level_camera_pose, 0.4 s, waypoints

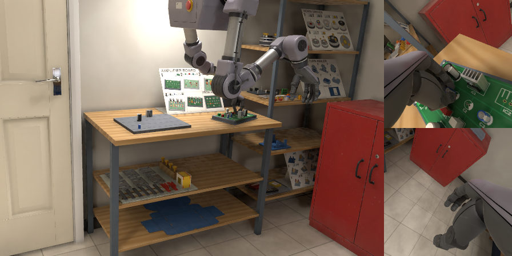R 453 281 1518, -15 98 -15, 85 21 49, 60, tips 15 9 125, 24 84 126, 5 84 125, -14 85 122, -36 84 110. L 307 514 2244, 5 100 2, -94 6 -34, 4, tips 15 -37 124, 21 -57 125, 5 -56 125, -12 -43 56, -28 -40 51. Base. Camera 564, 2 27 96, 100 -6 0
R613570630485598485585521549060t500500500i500500500m500500500r500500500l500500500 L577629811505600502406506466004t500500500i500500500m500500500r500500500l500500500 B500500500

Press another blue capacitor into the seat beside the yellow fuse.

Rm500499500r500501500 L576630810505600502406505466000t502484494i499509497m500507496
